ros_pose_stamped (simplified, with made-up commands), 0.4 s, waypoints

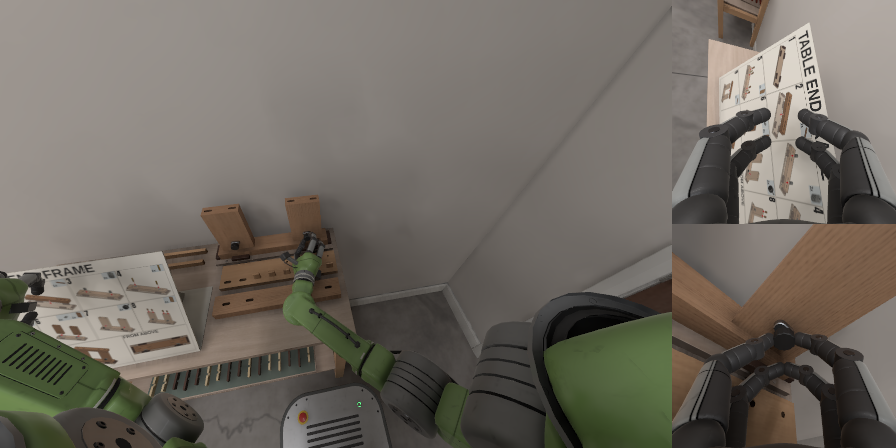R 580 -9 930, 96 -21 -18, -1 -67 74, 18, tips 18 -16 146, 18 18 146, -18 5 142, -18 -5 142. L 375 552 1131, 45 54 -71, 88 -13 46, 29, tips 18 23 147, 18 -23 147, -18 -23 147, -18 22 146. Base. Camera 108 -12 1550, 65 -12 -75, -17 -98 0
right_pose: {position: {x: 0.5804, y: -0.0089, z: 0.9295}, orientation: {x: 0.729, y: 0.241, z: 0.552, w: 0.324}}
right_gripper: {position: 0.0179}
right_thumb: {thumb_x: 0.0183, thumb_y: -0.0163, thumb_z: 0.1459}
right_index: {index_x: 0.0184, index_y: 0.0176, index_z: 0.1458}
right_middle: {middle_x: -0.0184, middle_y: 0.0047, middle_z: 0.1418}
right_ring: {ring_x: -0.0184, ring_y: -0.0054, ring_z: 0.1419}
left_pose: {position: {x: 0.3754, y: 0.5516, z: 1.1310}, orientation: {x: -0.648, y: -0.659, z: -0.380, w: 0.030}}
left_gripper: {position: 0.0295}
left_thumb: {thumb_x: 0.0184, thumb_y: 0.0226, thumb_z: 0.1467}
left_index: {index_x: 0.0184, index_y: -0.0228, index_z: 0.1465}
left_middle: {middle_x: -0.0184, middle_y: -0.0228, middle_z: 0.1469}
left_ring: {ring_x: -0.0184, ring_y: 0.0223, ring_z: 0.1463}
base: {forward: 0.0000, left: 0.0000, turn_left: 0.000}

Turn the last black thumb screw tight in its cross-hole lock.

right_pose: {position: {x: 0.5816, y: 0.0043, z: 0.9240}, orientation: {x: 0.793, y: -0.047, z: 0.606, w: -0.049}}
right_gripper: {position: 0.0032}
right_thumb: {thumb_x: 0.0182, thumb_y: 0.0047, thumb_z: 0.1369}
right_index: {index_x: 0.0184, index_y: -0.0123, index_z: 0.1318}
right_middle: {middle_x: -0.0184, middle_y: -0.0123, middle_z: 0.1328}
right_ring: {ring_x: -0.0184, ring_y: 0.0115, ring_z: 0.1330}
left_pose: {position: {x: 0.3759, y: 0.5517, z: 1.1308}, orientation: {x: -0.647, y: -0.660, z: -0.379, w: 0.029}}
left_gripper: {position: 0.0297}
left_thumb: {thumb_x: 0.0182, thumb_y: 0.0231, thumb_z: 0.1468}
left_index: {index_x: 0.0184, index_y: -0.0230, index_z: 0.1471}
left_middle: {middle_x: -0.0184, middle_y: -0.0217, middle_z: 0.1461}
left_ring: {ring_x: -0.0184, ring_y: 0.0221, ring_z: 0.1462}
base: {forward: -0.0001, left: 0.0001, turn_left: 0.000}
